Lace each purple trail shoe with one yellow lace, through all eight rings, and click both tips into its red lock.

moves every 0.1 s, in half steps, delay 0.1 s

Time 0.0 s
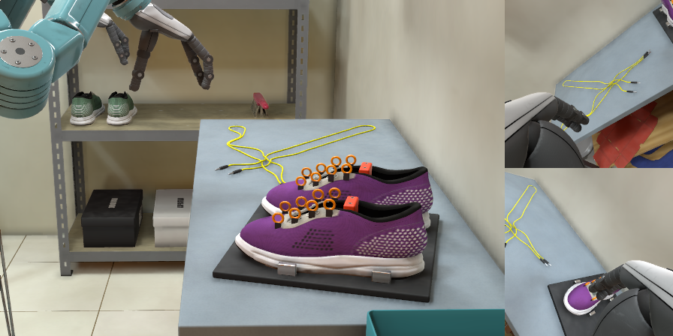C518 R470572599500600500596500529096t515488623i521606624m504606625e426554528 L424579689500600500404500471096t515512623i521394624m504394625e354582703

hold
Lm500502500
Li498500500m500519499
Li496500500m500544485
Li495500500m501555462
Lm502540457
Li498500500m502517470
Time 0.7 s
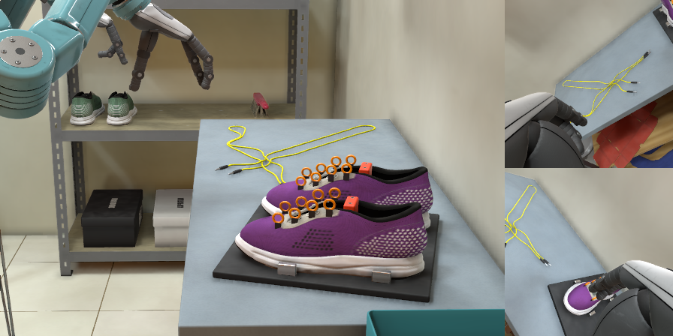C518 R470572599500600500596500529096t515488623i521606624m504606625e426554528 L424579689500600500404500471073t515512623i516395624m505453591e354582703

Lm501504487
Lm500501494
Lm500500495
Rm500498500
Ri498500500m500481499
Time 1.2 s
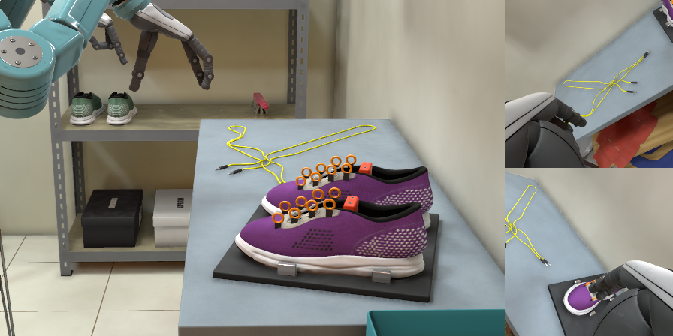C518 R470572599500600500596500529096t515488623i521606624m504606625e426554528 L424579689500600500404500471072t515512623i516394624m506457575e354582703

Ri496500500m500456485
Ri495500500m501445462
Rm502460457
Ri498500500m502483470
hold
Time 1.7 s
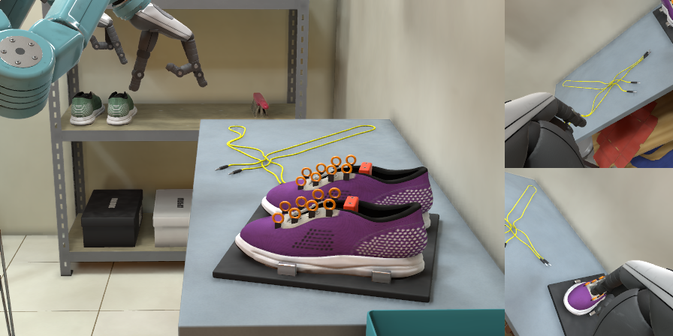C518 R470572599500600500596500529072t515488623i516604624m505545585e426554528 L424579689500600500404500471072t515512623i516394624m506456574e354582703

Rm500499494
Rm500500495
B502501496
B507503486
B514506472
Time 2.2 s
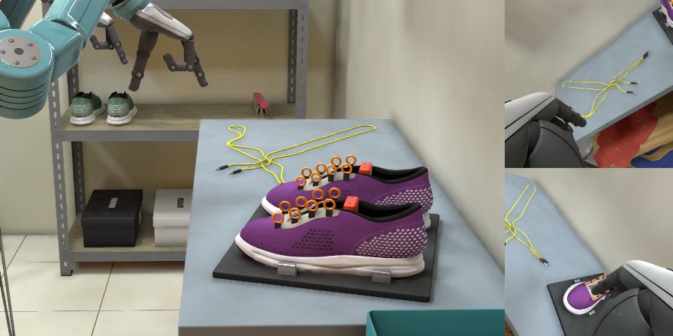C518 R470572598500600500596500528072t515488623i516605624m506544575e426554528 L425579688500600500404500472072t515512623i516394624m506456574e354582703

B522509458
B528511446
B532512437
B535513431
B537513428
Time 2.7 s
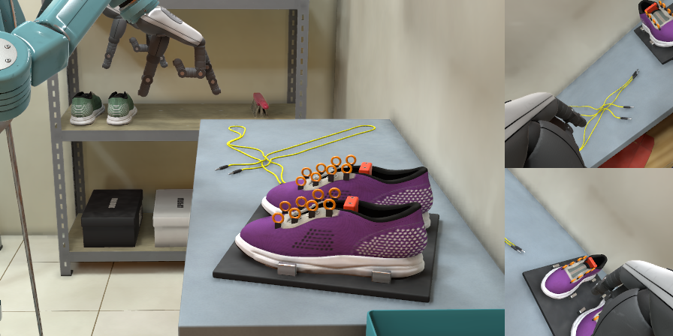C518 R476572584500600500600500510072t515488623i516605624m506544574e420554524 L449579681500600500400500491072t515512623i516394624m506456574e379582709

B538513427
B536513430
B533512435
B529511443
B524509453
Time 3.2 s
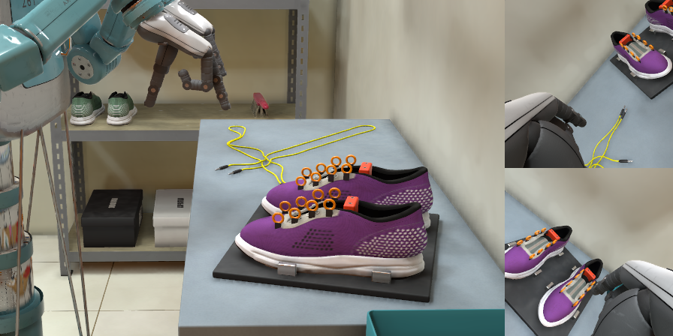C518 R480572563500600500599500483072t515488623i516605624m506544574e410554520 L479579664500600500401500517072t515512623i516394624m506456574e419582709

B517507466
B510504480
hold
hold
hold
